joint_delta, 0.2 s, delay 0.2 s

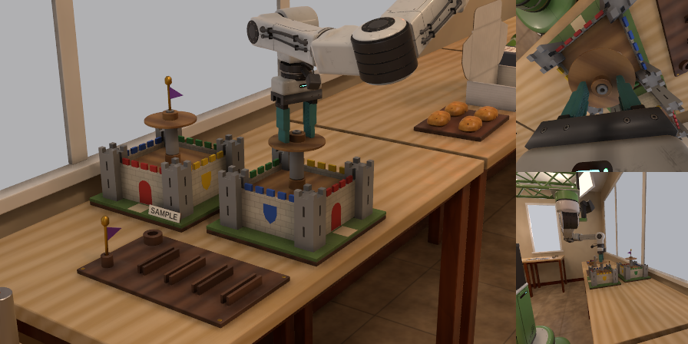R joints -102 77 101 126 -73 -89 -2, 575 196 210, 0 1 -100, 39 92 1, 52. Torso joints 559. Base. Camera -371 1609 771, 56 -75 -35, -81 -59 -2

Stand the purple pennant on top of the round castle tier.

R502513476508476487495500 B500500500
